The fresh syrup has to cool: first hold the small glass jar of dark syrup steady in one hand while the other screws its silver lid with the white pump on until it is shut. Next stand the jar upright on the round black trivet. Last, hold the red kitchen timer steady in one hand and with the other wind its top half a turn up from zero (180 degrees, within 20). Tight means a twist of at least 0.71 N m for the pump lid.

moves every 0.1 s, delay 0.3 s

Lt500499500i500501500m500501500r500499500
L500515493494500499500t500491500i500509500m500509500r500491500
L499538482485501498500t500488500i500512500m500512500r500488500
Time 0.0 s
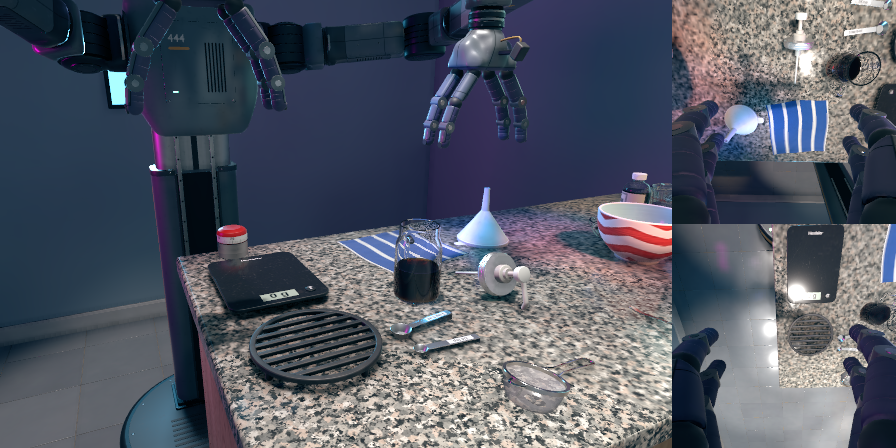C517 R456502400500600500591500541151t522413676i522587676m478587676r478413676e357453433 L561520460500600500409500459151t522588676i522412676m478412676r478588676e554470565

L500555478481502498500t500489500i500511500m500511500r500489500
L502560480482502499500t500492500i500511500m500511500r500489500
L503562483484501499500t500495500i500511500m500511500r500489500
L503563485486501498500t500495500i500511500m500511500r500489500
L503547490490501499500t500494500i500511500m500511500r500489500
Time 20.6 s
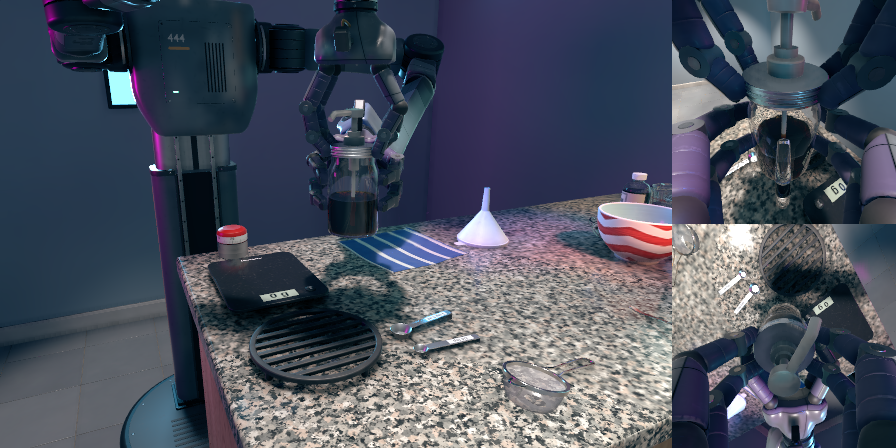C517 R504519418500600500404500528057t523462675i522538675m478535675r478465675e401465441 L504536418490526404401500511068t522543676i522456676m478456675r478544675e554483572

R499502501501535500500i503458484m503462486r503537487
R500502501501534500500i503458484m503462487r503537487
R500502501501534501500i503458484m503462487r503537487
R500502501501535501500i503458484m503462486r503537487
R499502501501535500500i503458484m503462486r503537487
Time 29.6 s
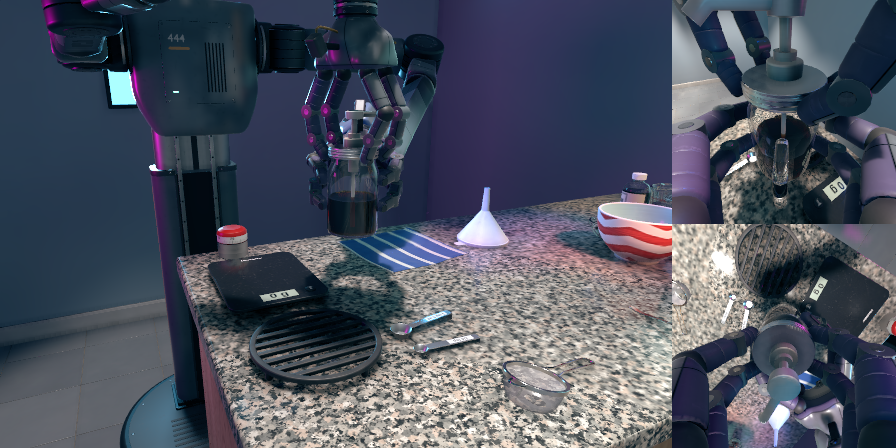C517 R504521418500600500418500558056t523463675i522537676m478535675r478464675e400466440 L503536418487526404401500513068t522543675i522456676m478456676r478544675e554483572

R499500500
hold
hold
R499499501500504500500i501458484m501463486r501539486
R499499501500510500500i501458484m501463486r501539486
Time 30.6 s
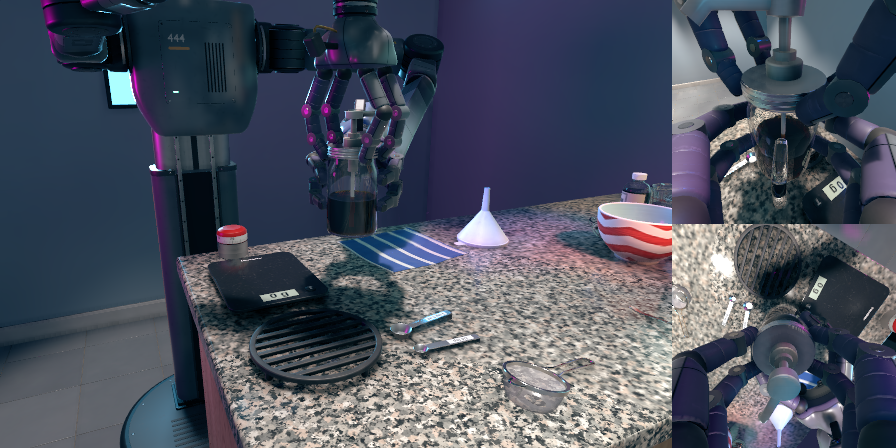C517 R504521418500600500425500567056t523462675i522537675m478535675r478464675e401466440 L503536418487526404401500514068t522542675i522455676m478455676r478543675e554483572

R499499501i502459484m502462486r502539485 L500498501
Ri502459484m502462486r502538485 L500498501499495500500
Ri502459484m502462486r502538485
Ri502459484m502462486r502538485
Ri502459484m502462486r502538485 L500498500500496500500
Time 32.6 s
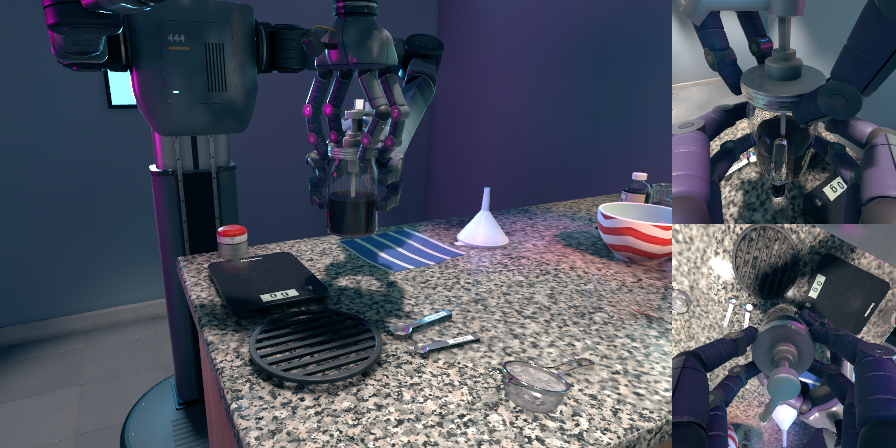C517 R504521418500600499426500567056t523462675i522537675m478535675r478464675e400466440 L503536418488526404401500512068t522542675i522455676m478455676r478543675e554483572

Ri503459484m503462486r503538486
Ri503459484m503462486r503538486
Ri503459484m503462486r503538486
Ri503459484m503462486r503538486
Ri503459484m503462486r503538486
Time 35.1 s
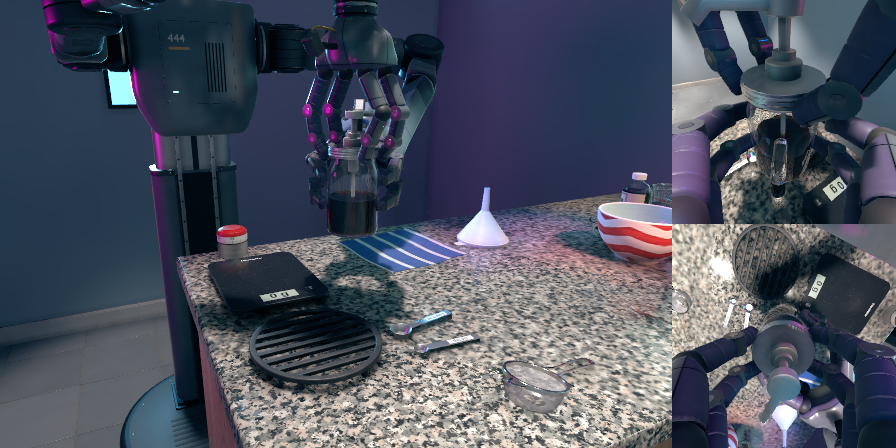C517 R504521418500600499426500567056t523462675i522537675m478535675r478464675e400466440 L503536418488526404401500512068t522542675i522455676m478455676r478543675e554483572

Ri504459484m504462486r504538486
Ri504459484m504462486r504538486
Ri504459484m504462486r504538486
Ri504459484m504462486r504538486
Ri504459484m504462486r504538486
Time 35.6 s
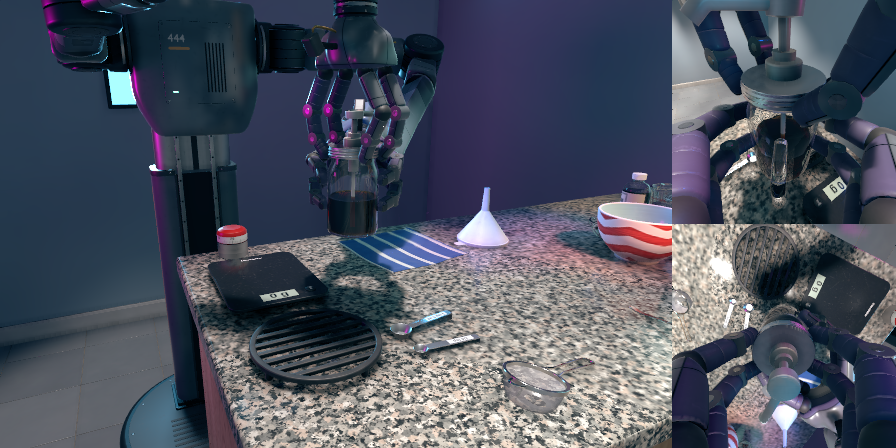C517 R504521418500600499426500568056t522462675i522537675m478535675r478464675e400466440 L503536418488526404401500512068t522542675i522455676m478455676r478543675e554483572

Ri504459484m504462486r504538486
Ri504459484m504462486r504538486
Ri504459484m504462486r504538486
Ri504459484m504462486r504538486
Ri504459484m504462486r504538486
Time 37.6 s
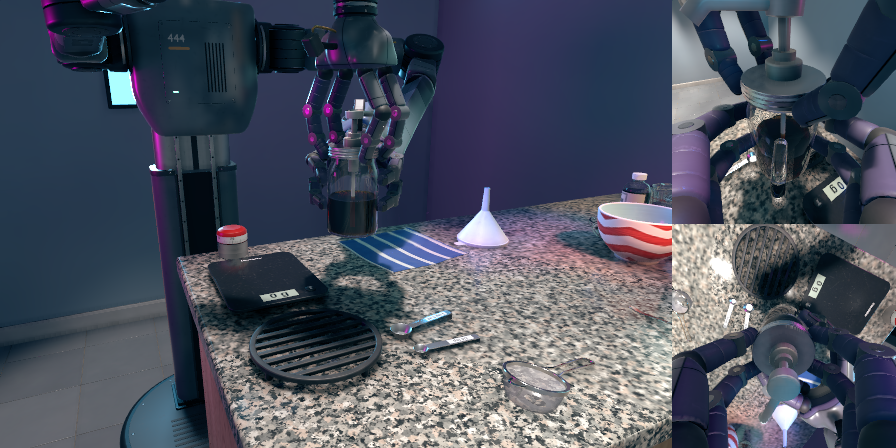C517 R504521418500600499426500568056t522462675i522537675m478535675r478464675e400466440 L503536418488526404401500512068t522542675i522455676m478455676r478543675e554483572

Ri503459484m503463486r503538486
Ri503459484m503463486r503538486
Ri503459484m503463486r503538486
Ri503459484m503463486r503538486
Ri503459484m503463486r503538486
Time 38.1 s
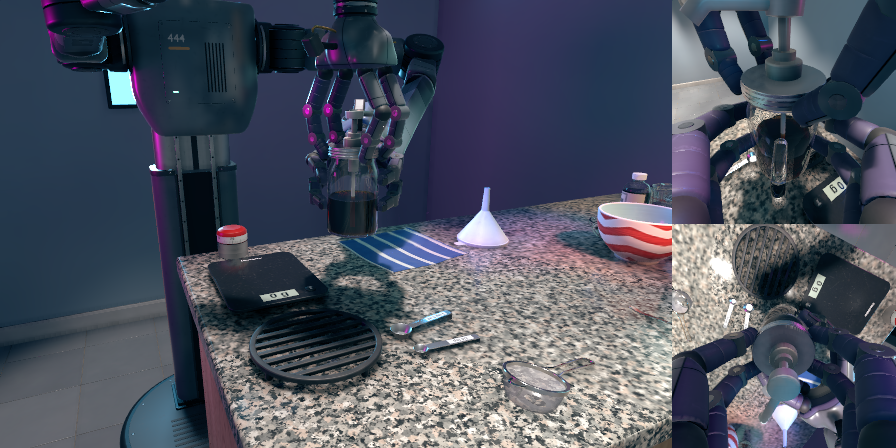C517 R504521418500600499426500568056t522462675i522537675m478535675r478464675e400466440 L503536418488526404401500512068t522542675i522455676m478455676r478543675e554483572

Ri503459484m503463486r503538486
Ri503459484m503463486r503538486
Ri503459484m503463486r503538486
Ri503459484m503463486r503538486
Ri503459484m503463486r503538486
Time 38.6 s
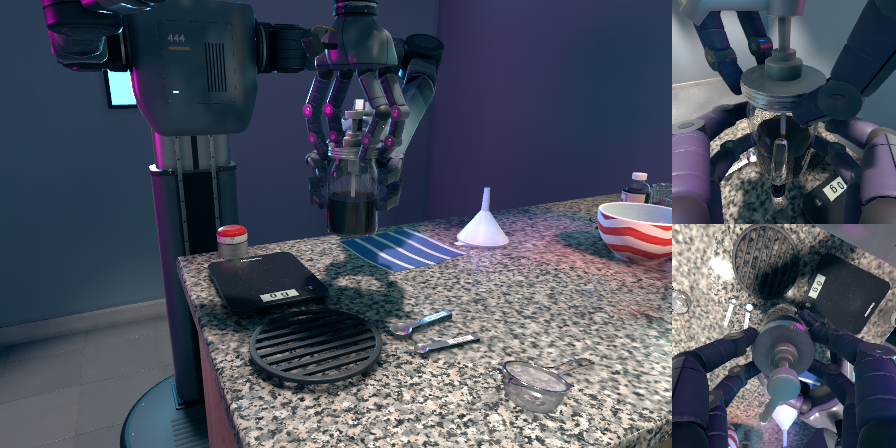C517 R504521418500600499426500568056t522462675i522537675m478535675r478464675e400466440 L503536418488526404401500512068t522542675i522455676m478455676r478543675e554483572

Ri503459484m503463486r503538486
Ri503459483m503463486r503538486
Ri503459483m503463486r503538486
Ri503459484m503463486r503538486
Ri503459484m503463486r503538486
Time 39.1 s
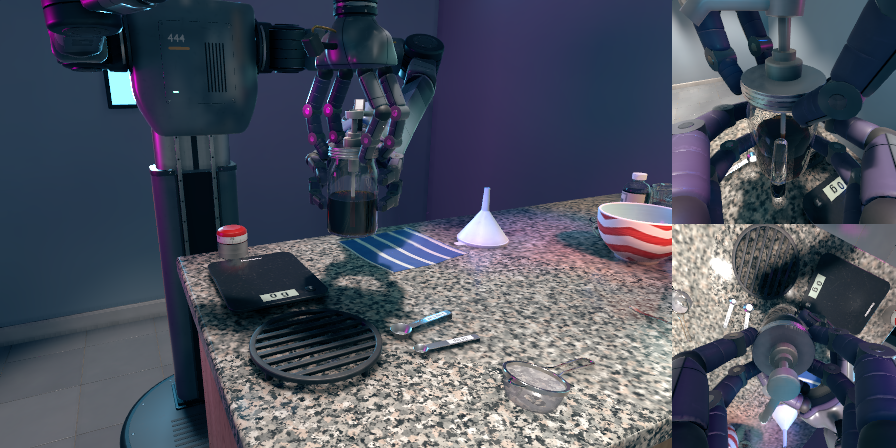C517 R504521418500600499426500568056t522462675i522537675m478535675r478464675e400466440 L503536418488526404401500512068t522542675i522455676m478455676r478543675e554483572

Ri503459484m503463486r503538486
Ri503459483m503463486r503538486
Ri503459483m503463486r503538486
Ri503459484m503463486r503538486
Ri503459484m503463486r503538486
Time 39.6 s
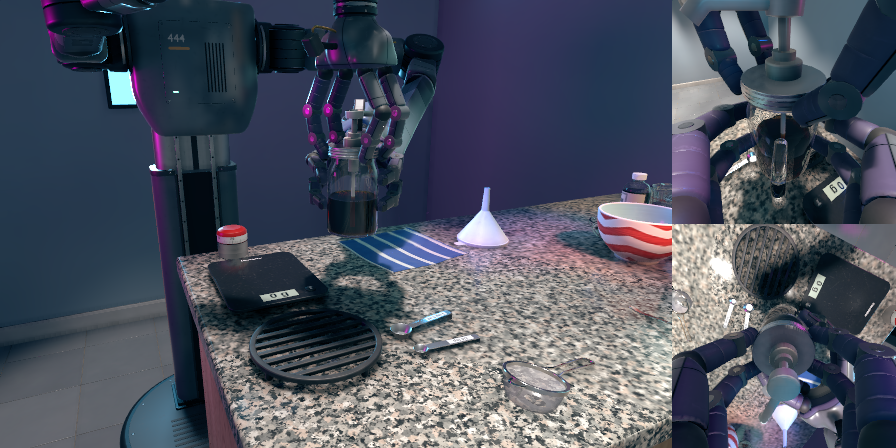C517 R504521418500600499426500568056t522462675i522537675m478535675r478464675e400466440 L503536418488526404401500512068t522542675i522455676m478455676r478543675e554483572

Ri503459484m503463486r503538486
Ri503459483m503463486r503538486
Ri503459483m503463486r503538486
Ri503459483m503463486r503538486
Ri503459484m503463486r503538486
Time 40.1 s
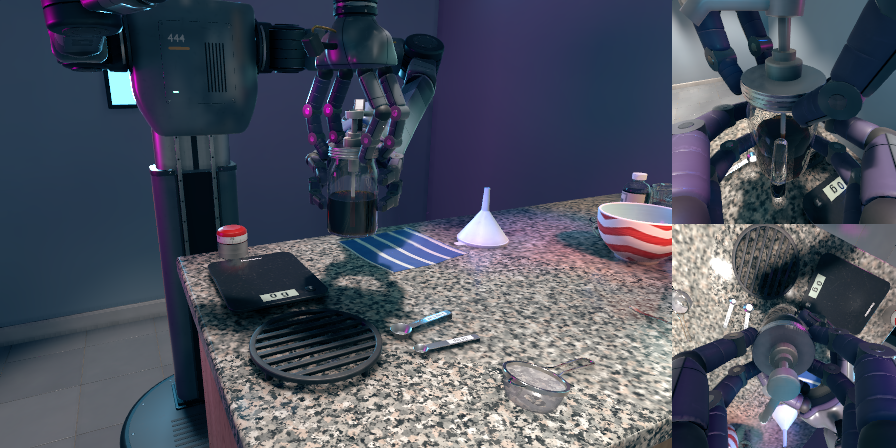C517 R504521418500600499426501568056t522462675i522537675m478535675r478464675e400466440 L503536418488526404401500512068t522542675i522455676m478455676r478543675e554483572

Ri503459484m503463486r503538486
Ri503459484m503463486r503538486
Ri503459483m503463486r503538486
Ri503459483m503463486r503538486
Ri503459483m503463486r503538486
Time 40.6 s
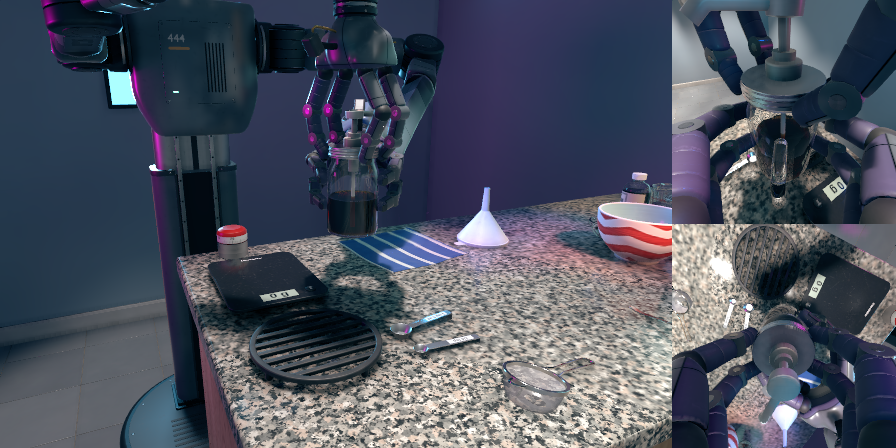C517 R504521418500600499426501568056t522462675i522537675m478535675r478464675e400466440 L503536418488526404401500512068t522542675i522455676m478455676r478543675e554483572

Ri503459484m503463486r503538486
Ri503459484m503463486r503538486
Ri503459483m503463486r503538486
Ri503459483m503463486r503538486
Ri503459483m503463486r503538486
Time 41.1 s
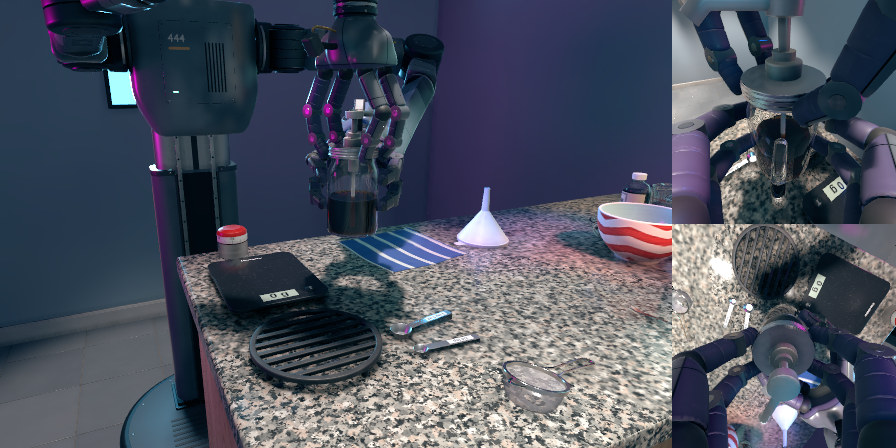C517 R504521418500600499426501568056t522462675i522537675m478535675r478464675e400466440 L503536418488526404401500512068t522542675i522455676m478455676r478543675e554483572

Ri503459483m503463486r503538486
Ri503459483m503463486r503538486
Ri503459483m503463486r503538486
Ri503459484m503463486r503538486
Ri503459484m503463486r503538486
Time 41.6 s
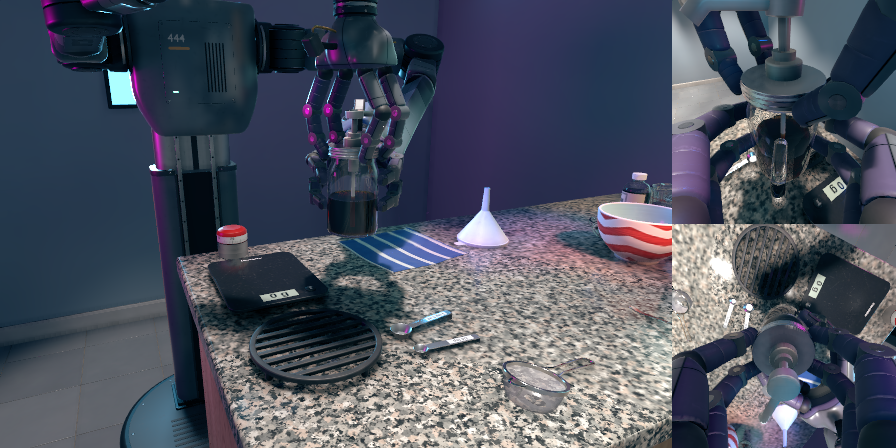C517 R504521418500600499426501568056t522462675i522537675m478535675r478464675e400466440 L503536418488526404401500512068t522542675i522455676m478455676r478543675e554483572

Ri503459483m503463486r503538486
Ri503459483m503463486r503538486
Ri503459483m503463486r503538486
Ri503459483m503463486r503538486
Ri503459484m503463487r503538486
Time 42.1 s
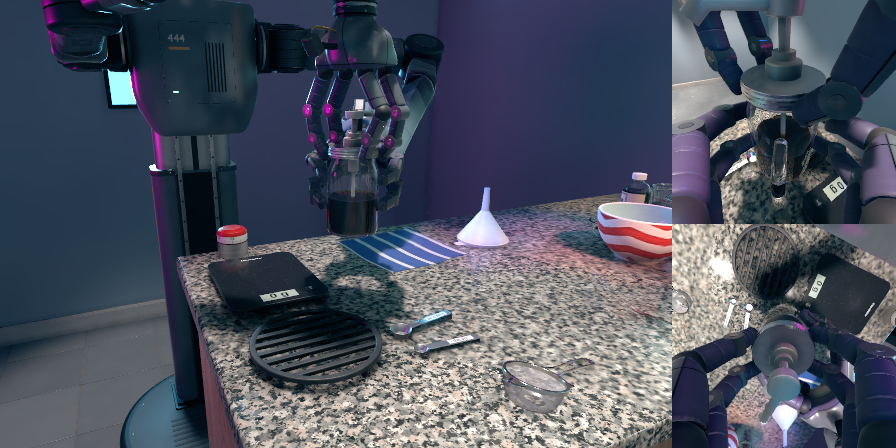C517 R504521418500600499426501568056t522462675i522537675m478535675r478464675e400466440 L503536418488526404401500512068t522542675i522455676m478455676r478543675e554483572

Ri503459484m503463487r503538486
Ri503459483m503463486r503538486
Ri503459483m503463486r503538486
Ri503459483m503463486r503538486
Ri503459483m503463486r503538486
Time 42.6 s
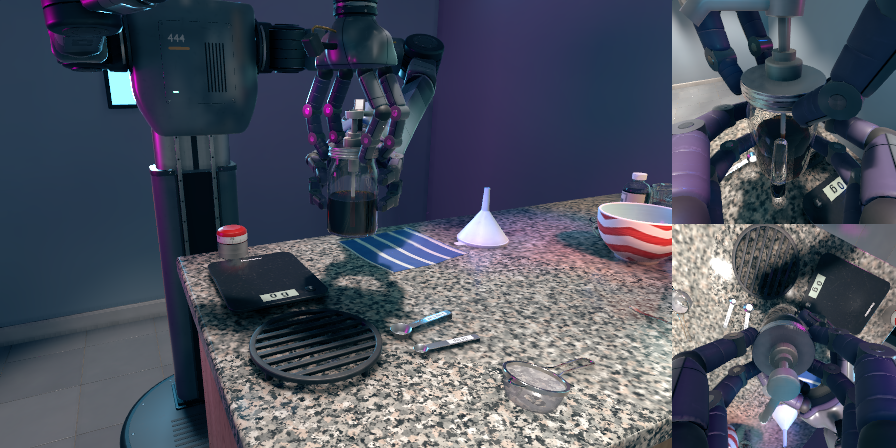C517 R504521418500600499426501568056t522462675i522537675m478535675r478464675e400466440 L503536418488526404401500512068t522542675i522455676m478455676r478543675e554483572

Ri503459484m503463487r503538486
Ri503459484m503463487r503538486
Ri503459483m503463486r503538486
Ri503459483m503463486r503538486
Ri503459483m503463486r503538486
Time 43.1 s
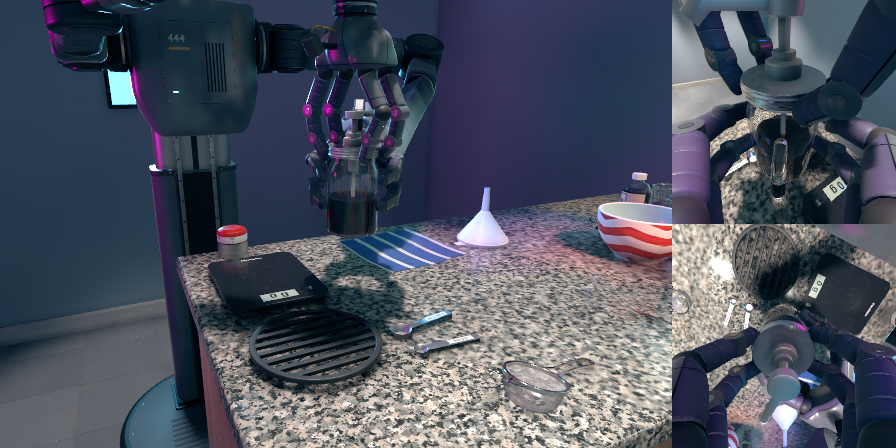C517 R504521418500600499426501568056t522462675i522537675m478535675r478464675e400466440 L503536418488526404401500512068t522542675i522455676m478455676r478543675e554483572

Ri503459484m503463487r503538486
Ri503459484m503463487r503538486
Ri503459483m503463486r503538486
Ri503459483m503463486r503538486
Ri503459483m503463486r503538486
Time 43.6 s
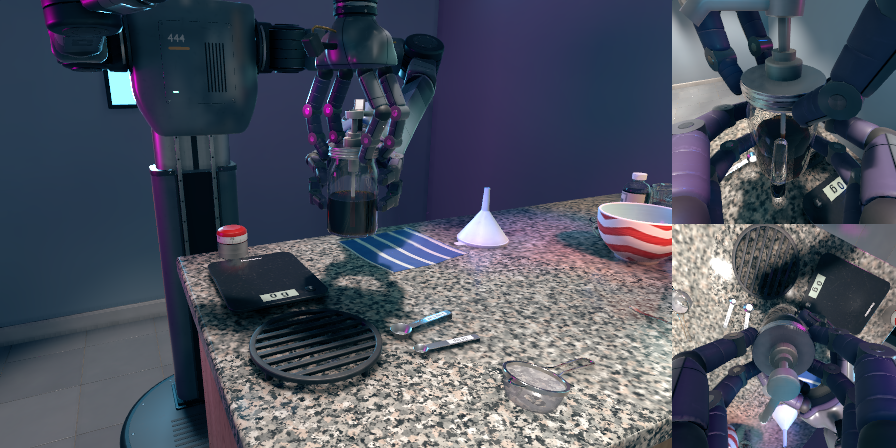C517 R504521418500600499426501568056t522462675i522537675m478535675r478464675e400466440 L503536418488526404401500512068t522542675i522455676m478455676r478543675e554483572

Rt500525492i503462486m503466488r503535488
Rt500512498i501482496m501484497r501516497
R499499501t500499500i500500501m500500501r500500501
R499497501t500498500i500502500m500502500r500499500
R499496500t500498500i500503500m500503500r500498500
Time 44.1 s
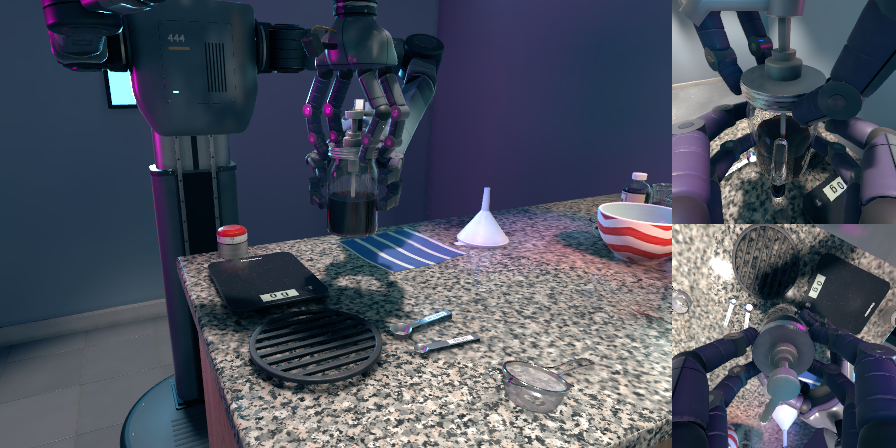C517 R504521418500600499426501568057t522462675i522537675m478535675r478464675e400466440 L503536418488526404401500512068t522542675i522455676m478455676r478543675e554483572

R499490500t500498499i500503499m500504499r500497499 L500499501
R499482501t500492500i500509500m500511500r500489500
R499471501t500483500i500517500m500519500r500479499
R499462501t500494501i500505500m500507500r500492500
R497454504500498500500t500504500i500498500m500499500r500502500 L499498501500501500500
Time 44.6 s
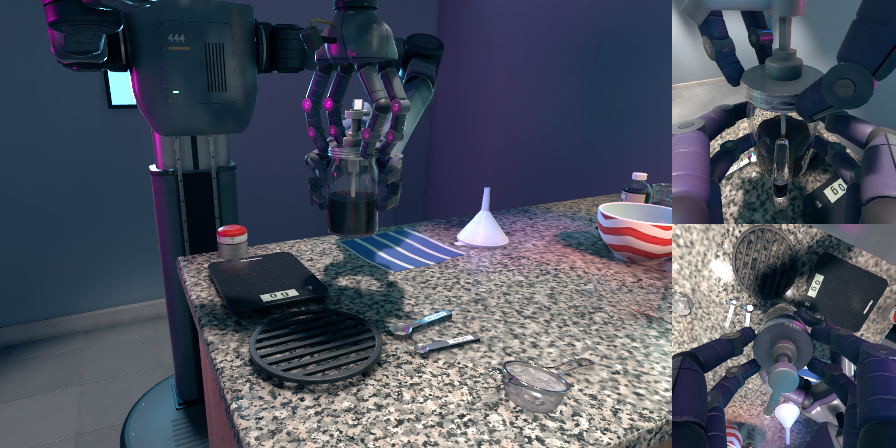C517 R504516418500600500428500570067t522456675i522543675m478541675r478458676e401464441 L504536418491526404400500509068t522542675i522455676m478455676r478543675e554483571

R494451508500495500500t500509500 L499499500
R484462517500487500500 L495506490
R472480528500477500500 L488516476
R463496533500470500500 L482524465500498500500
R459505535500467501500r500501500 L481526460500497500500
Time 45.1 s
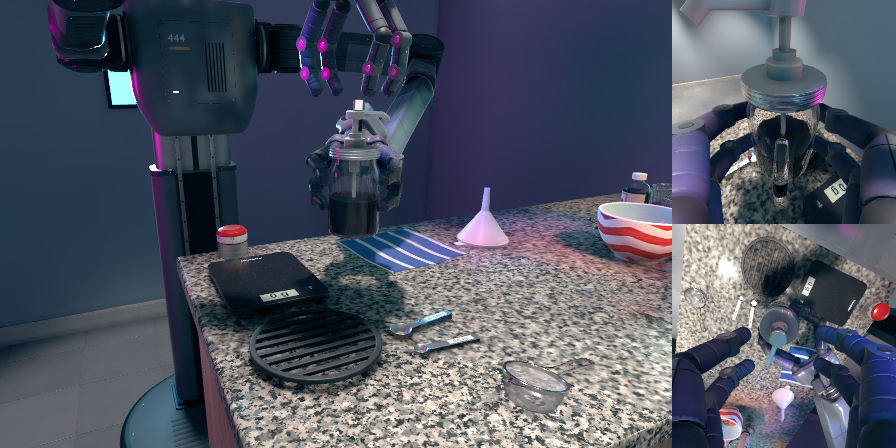C517 R501494422500600500422501562074t522454676i522547676m478546676r478453676e399454442 L503537417490526404400500510068t522542675i522455676m478455676r478543675e554483569

R460512538501467501500 L482527460500497500500
R462519541501467501500e462502489 L484526462500497499500
R463527541501467502500e464504491 L486525469500497499500
R463532539501468502500 L490523478
R465538536501470501500 L494521488500499500500
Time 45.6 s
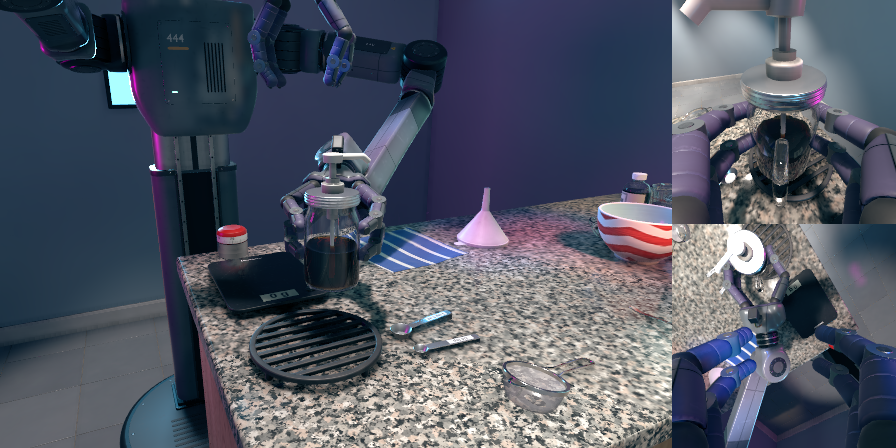C517 R481497442501600499400501508073t522454676i522546676m478546676r478454676e378456434 L494552396494526404400500506068t522542675i522455676m478455676r478543675e550491541

R468541533501472501500 L498517496
R470544532501474501500 L500512500
R471545531501476501500 L501508502
R473546530501477501500 L500504501
R474547528501478501500
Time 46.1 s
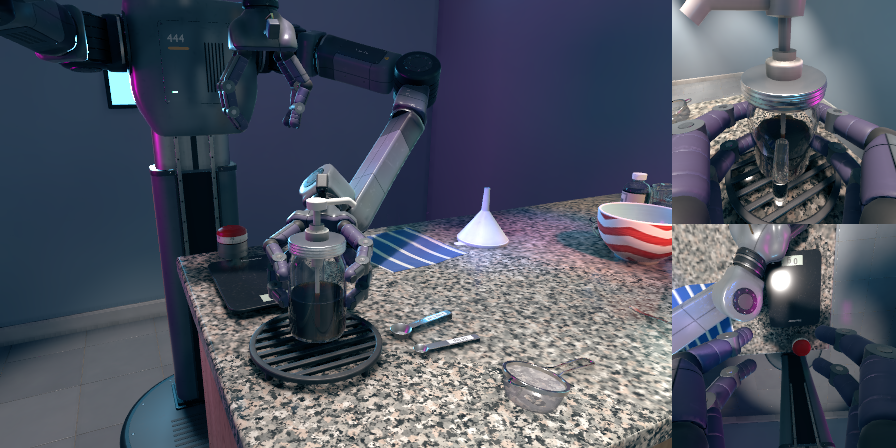C517 R465515459500600499409500459073t522454676i522546676m478546676r478454676e365463431 L490563389496526404400500504068t522542675i522455676m478455676r478543675e545497532

R475548525500479500500 L499501501
R477549524500480500500e486518500
R478550524501480500500e489517501
R479551523501481501500
R484539517500486500500
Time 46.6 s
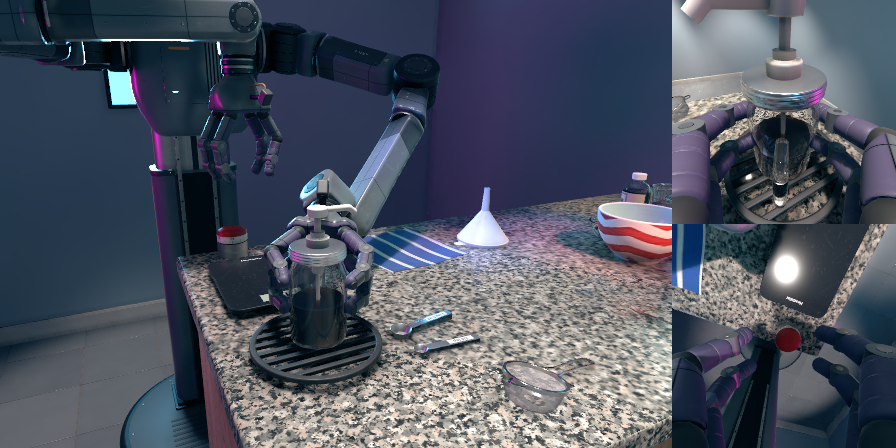C517 R451541474500600499434499425073t522454676i522546676m478546676r478454676e355475430 L491564389496526404400500504068t522542675i522455676m478455676r478543675e545498532

R492517508500493500500
R498503502
hold
hold
hold
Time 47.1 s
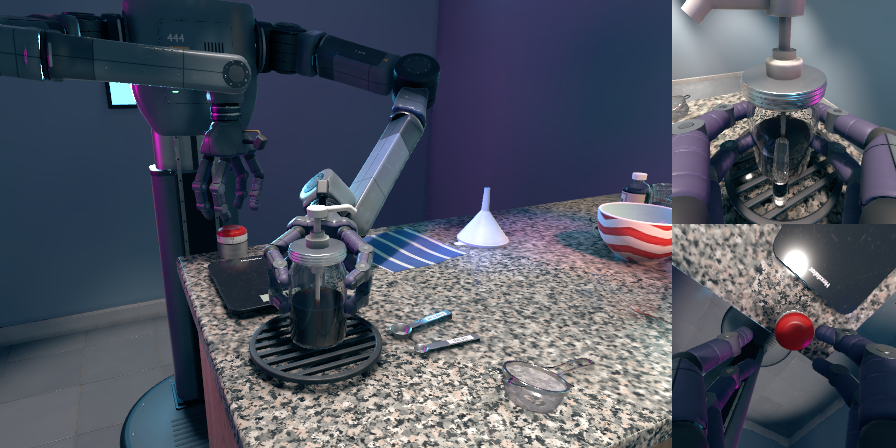C517 R443560483500600499455499411073t522454676i522546676m478546676r478454676e352483430 L490564389496526404400500504068t522542675i522455676m478455676r478543675e545498532

hold
R501499499
hold
hold
R500500500
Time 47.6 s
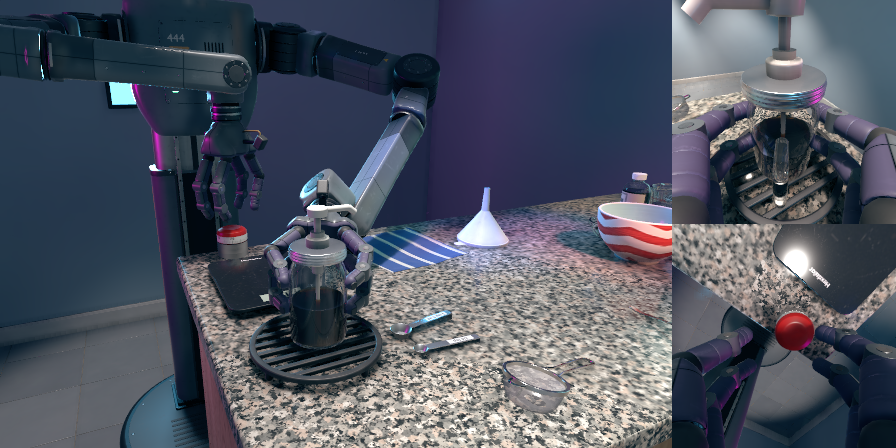C517 R443560483500600500454500411073t522454676i522546676m478546676r478454676e352483430 L491564389496526404400500504068t522542675i522455676m478455676r478543675e545498532

hold
hold
hold
hold
hold
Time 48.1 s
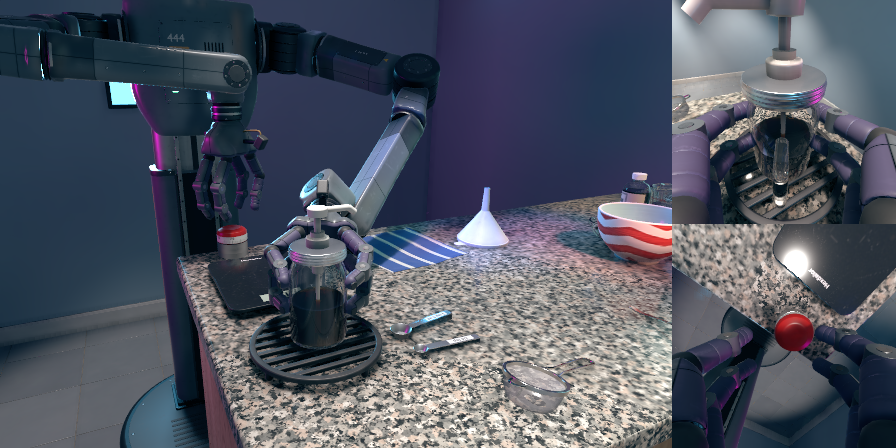C517 R443560482500600500454500411073t522454676i522546676m478546676r478454676e352483430 L491564389496526404400500504068t522542675i522455676m478455676r478543675e545498532

hold
hold
hold
hold
hold
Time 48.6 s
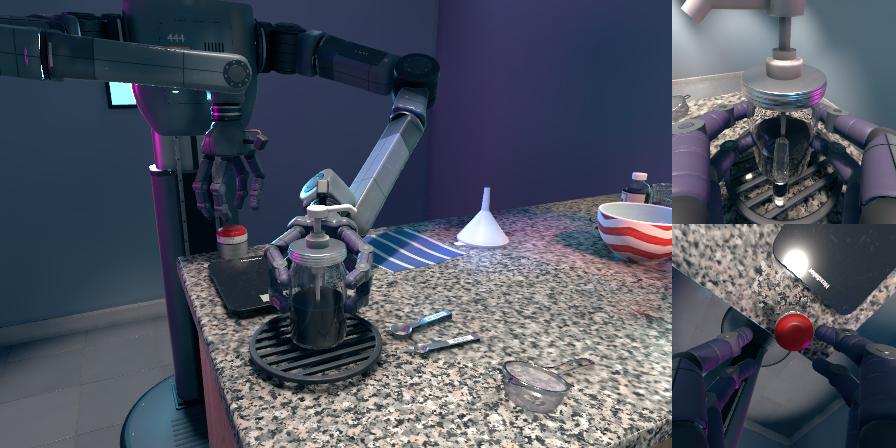C517 R443560482500600500454500411073t522454676i522546676m478546676r478454676e352483430 L491564389496526404400500504068t522542675i522455676m478455676r478543675e545498532

hold
hold
hold
hold
hold
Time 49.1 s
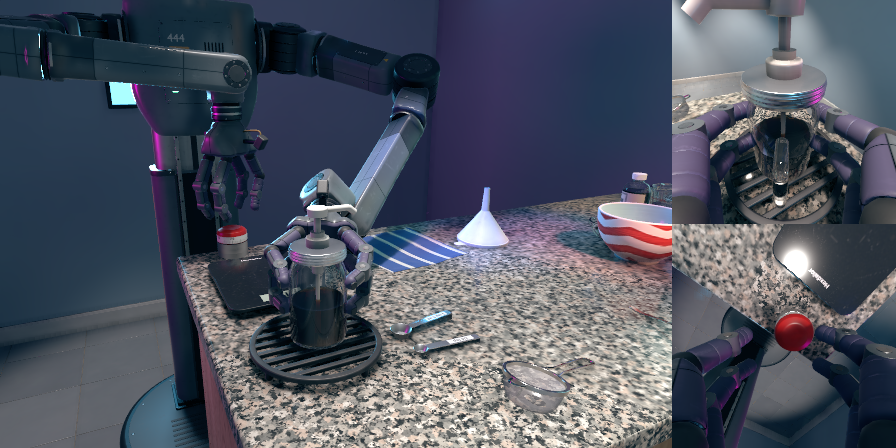C517 R443560482500600500454500411073t522454676i522546676m478546676r478454676e352483430 L491564389496526404400500504068t522542675i522455676m478455676r478543675e545498532

hold
hold
hold
hold
hold
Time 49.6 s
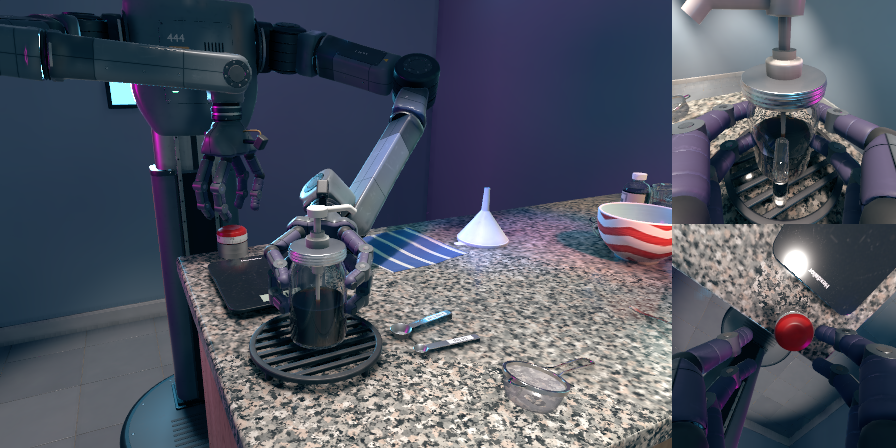C517 R443560482500600500454500411073t522454676i522546676m478546676r478454676e352483430 L491564389496526404400500504068t522542675i522455676m478455676r478543675e545498532

hold
hold
hold
hold
hold
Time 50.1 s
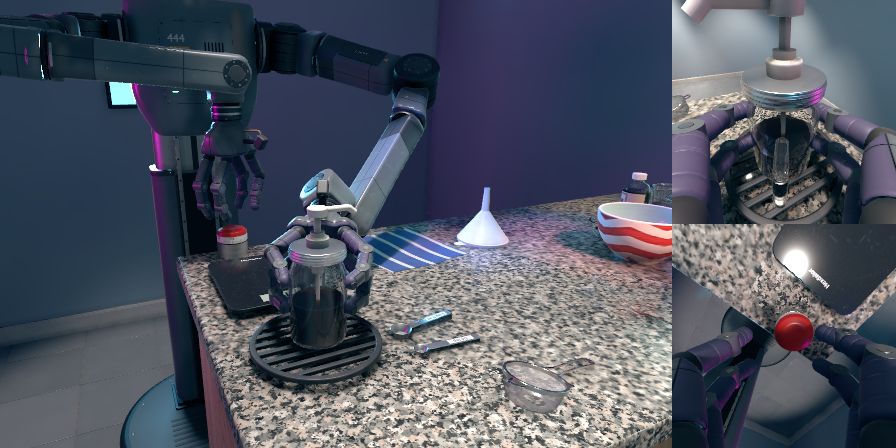C517 R443560482500600500454500411073t522454676i522546676m478546676r478454676e352483430 L491564389496526404400500504068t522542675i522455676m478455676r478543675e545498532

hold
hold
hold
hold
hold
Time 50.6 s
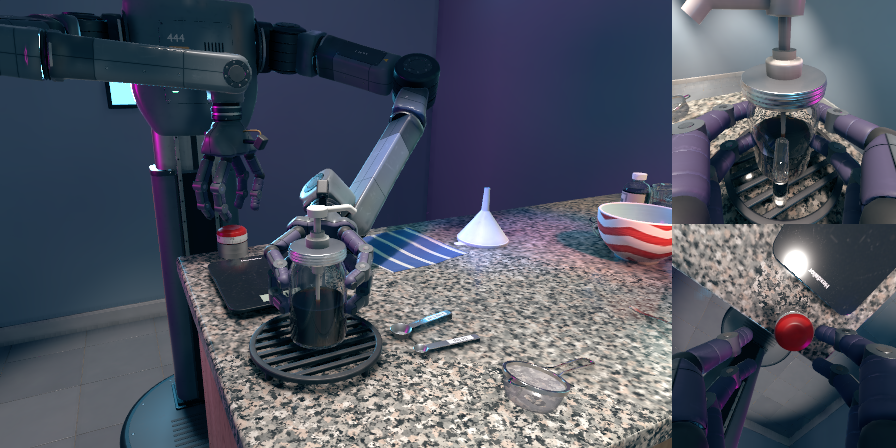C517 R443560482500600500454500411073t522454676i522546676m478546676r478454676e352483430 L491564389496526404400500504068t522542675i522455676m478455676r478543675e545498532

hold
hold
hold
hold
hold
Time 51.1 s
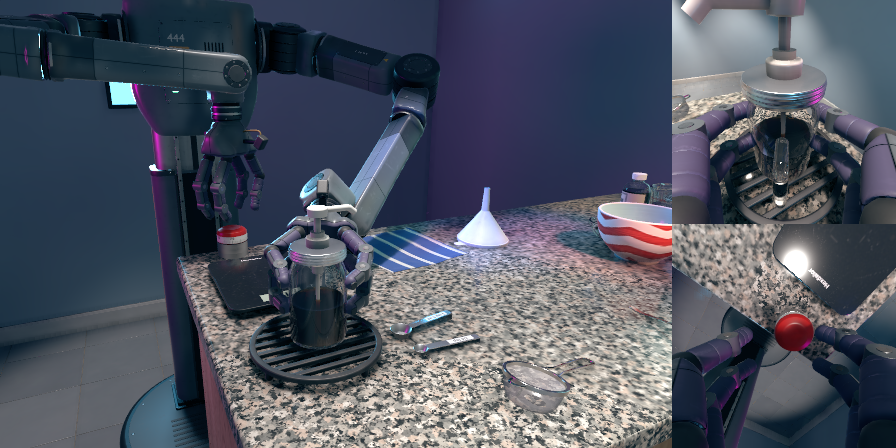C517 R443560482500600500454500411073t522454676i522546676m478546676r478454676e352483430 L491564389496526404400500504068t522542675i522455676m478455676r478543675e545498532

hold
hold
hold
hold
hold
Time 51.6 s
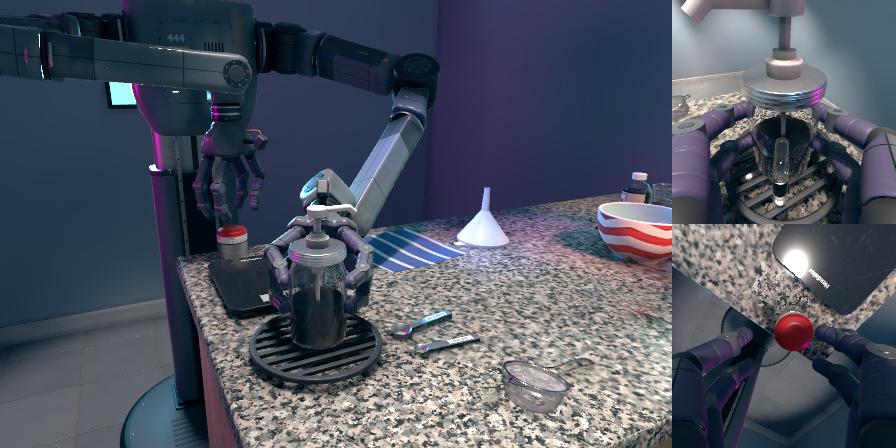C517 R443560482500600500454500411073t522454676i522546676m478546676r478454676e352483430 L491564389496526404400500504068t522542675i522455676m478455676r478543675e545498532

hold
hold
hold
hold
hold
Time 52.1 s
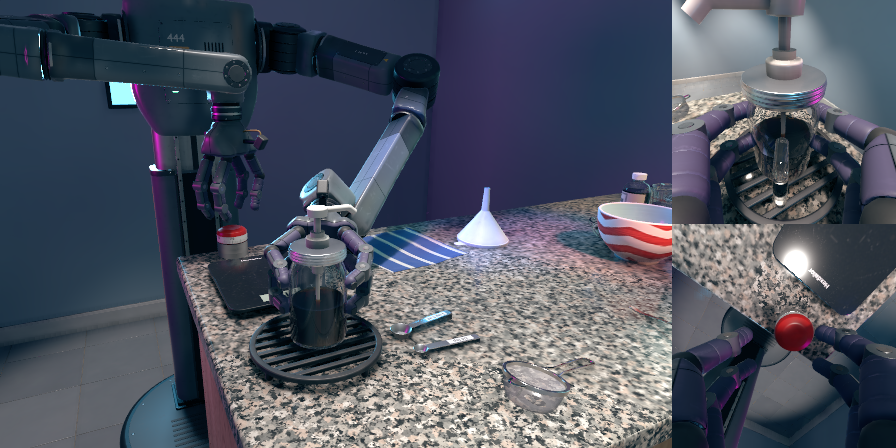C517 R443560482500600500454500411073t522454676i522546676m478546676r478454676e352483430 L491564389496526404400500504068t522542675i522455676m478455676r478543675e545498532

hold
hold
hold
hold
hold
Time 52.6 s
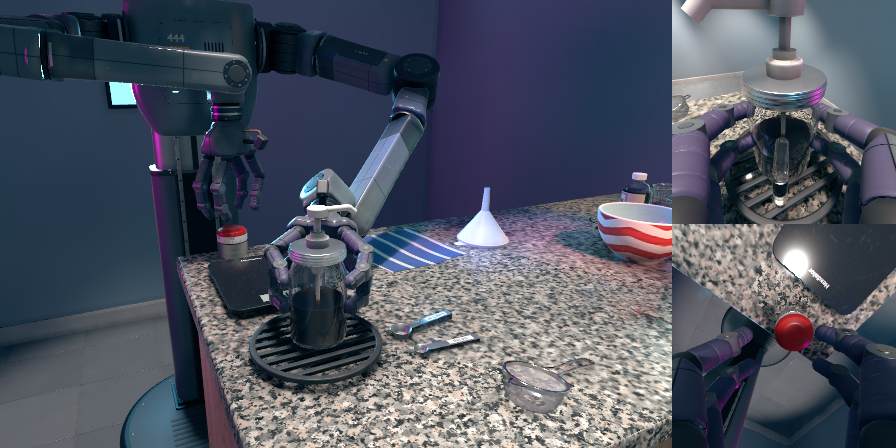C517 R443560482500600500454500411073t522454676i522546676m478546676r478454676e352483430 L491564389496526404400500504068t522542675i522455676m478455676r478543675e545498532

hold
hold
hold
hold
hold
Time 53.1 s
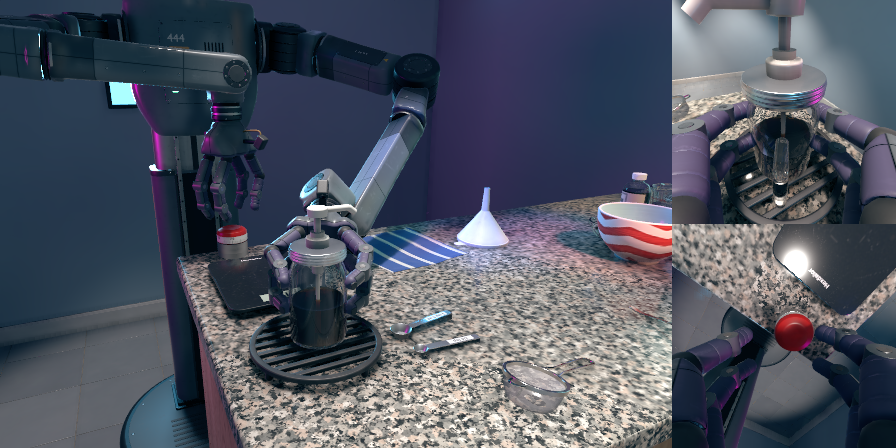C517 R443560482500600500454500411073t522454676i522546676m478546676r478454676e352483430 L491564389496526404400500504068t522542675i522455676m478455676r478543675e545498532

hold
hold
hold
hold
hold
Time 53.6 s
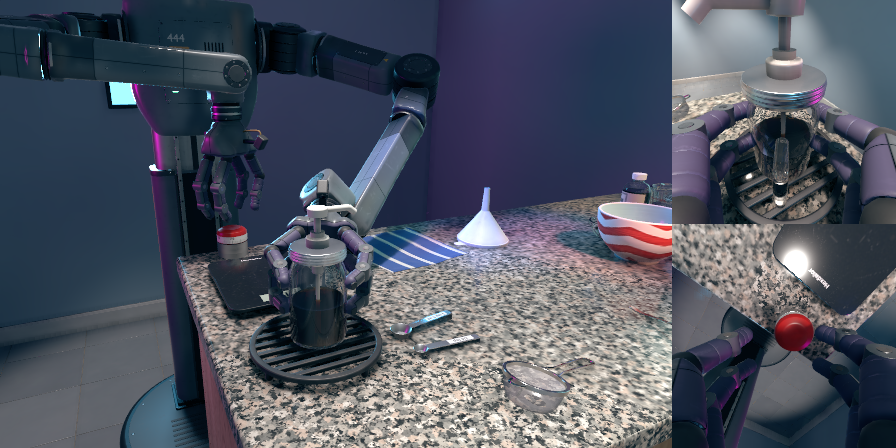C517 R443560482500600500454500411073t522454676i522546676m478546676r478454676e352483430 L491564389496526404400500504068t522542675i522455676m478455676r478543675e545498532

hold
hold
hold
hold
hold
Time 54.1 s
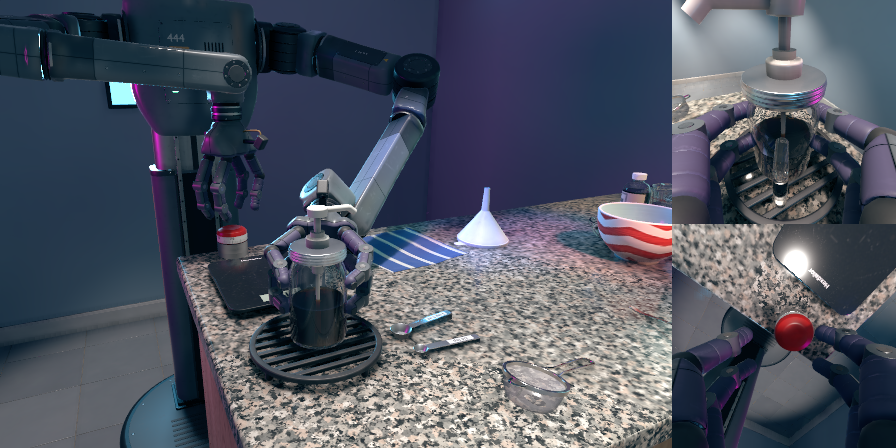C517 R443560482500600500454500411073t522454676i522546676m478546676r478454676e352483430 L491564389496526404400500504068t522542675i522455676m478455676r478543675e545498532

hold
hold
hold
hold
hold
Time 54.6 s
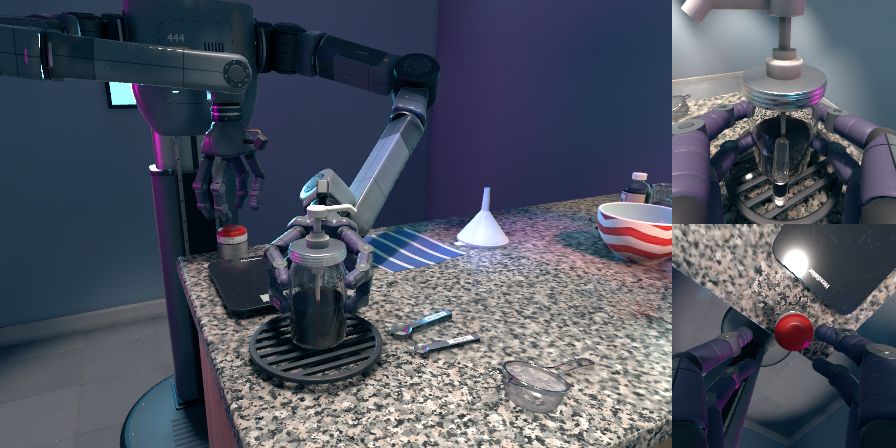C517 R443560482500600500454500411073t522454676i522546676m478546676r478454676e352483430 L491564389496526404400500504068t522542675i522455676m478455676r478543675e545498532

hold
hold
hold
hold
hold
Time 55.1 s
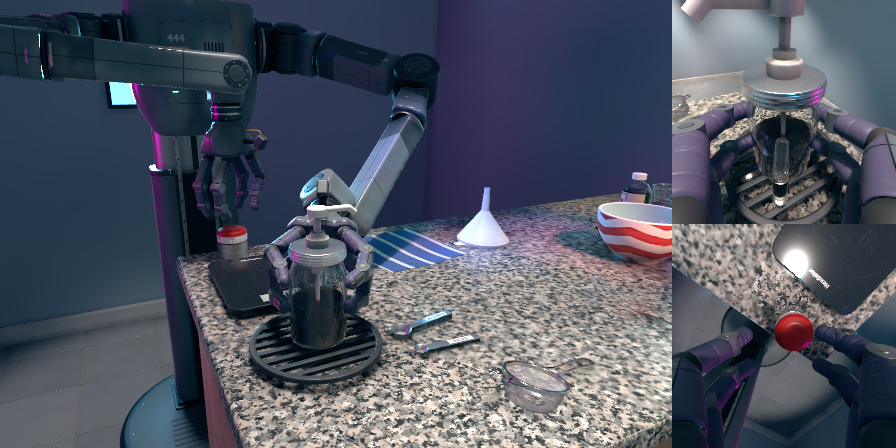C517 R443560482500600500454500411073t522454676i522546676m478546676r478454676e352483430 L491564389496526404400500504068t522542675i522455676m478455676r478543675e545498532

hold
hold
hold
hold
hold
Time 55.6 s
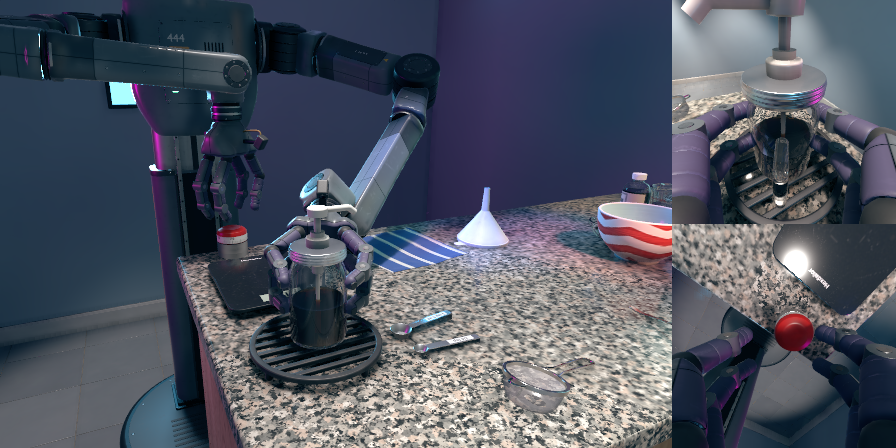C517 R443560482500600500454500411073t522454676i522546676m478546676r478454676e352483430 L491564389496526404400500504068t522542675i522455676m478455676r478543675e545498532

hold
hold
hold
hold
hold
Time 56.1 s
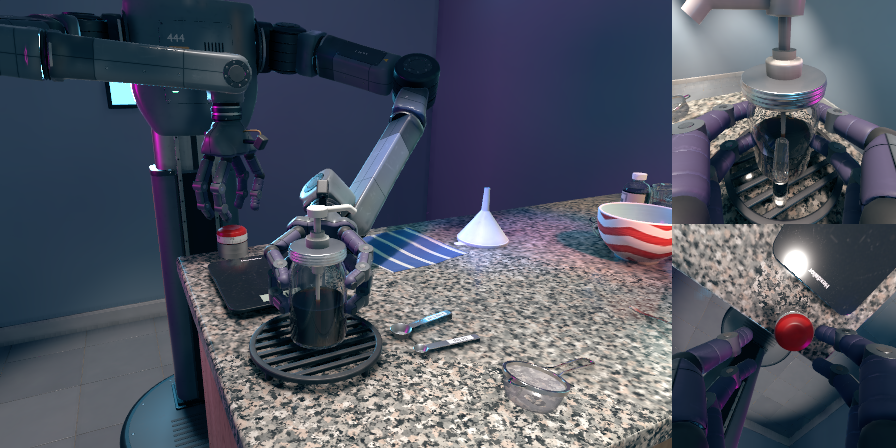C517 R443560482500600500454500411073t522454676i522546676m478546676r478454676e352483430 L491564389496526404400500504068t522542675i522455676m478455676r478543675e545498532

hold
hold
hold
hold
hold
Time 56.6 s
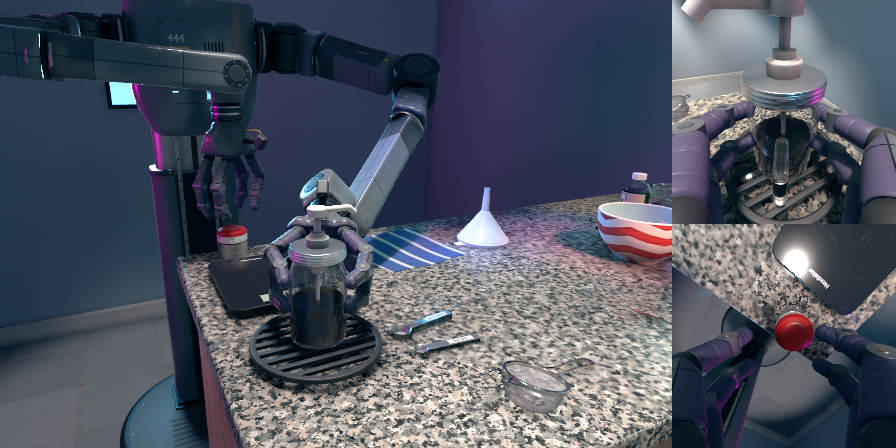C517 R443560482500600500454500411073t522454676i522546676m478546676r478454676e352483430 L491564389496526404400500504068t522542675i522455676m478455676r478543675e545498532

hold
hold
hold
hold
hold
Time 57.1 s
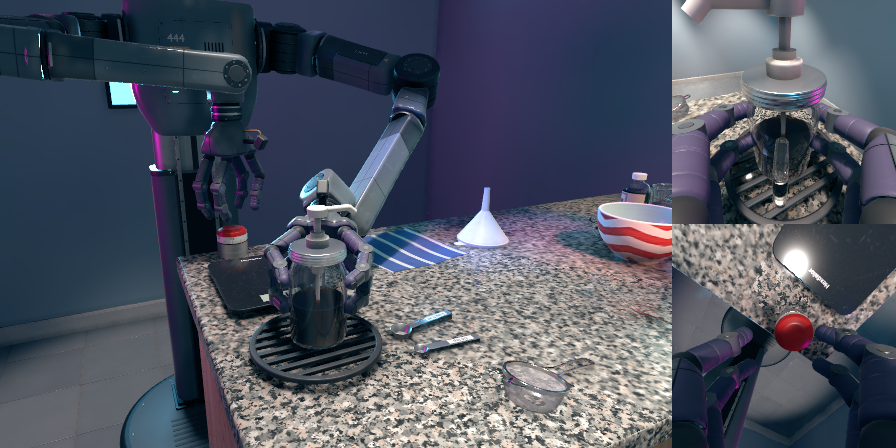C517 R443560482500600500454500411073t522454676i522546676m478546676r478454676e352483430 L491564389496526404400500504068t522542675i522455676m478455676r478543675e545498532

hold
hold
hold
hold
hold
